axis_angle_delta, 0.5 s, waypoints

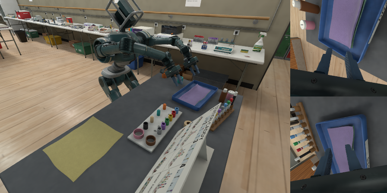R 572 28 855, 63 1 -77, -77 0 -63, 30. L 575 283 855, 64 1 -77, -77 0 -64, 30. Base. Camera 1000 -808 1333, -56 62 -55, 74 67 1

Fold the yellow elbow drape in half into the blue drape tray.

right position: 0.0 0.0 0.0
left position: 0.1 0.0 0.1
base: 0.1 -1.7 0.0
